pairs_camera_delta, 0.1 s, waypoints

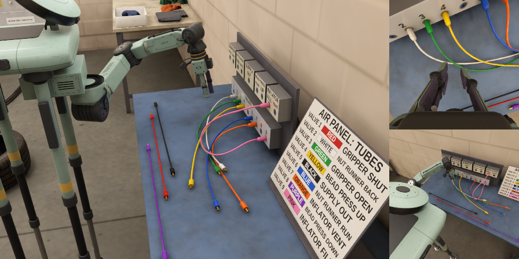R 52 -159 1648, 24 86 44, -19 49 -85, 28. Base. Camera 800, -4 -87 -49

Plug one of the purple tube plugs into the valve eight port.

position x=-11 y=+5 z=-9 rotation rx=-0.1 ry=+7.9 rz=+4.9 | base forward=+0 left=+0 turn_left=+0.0
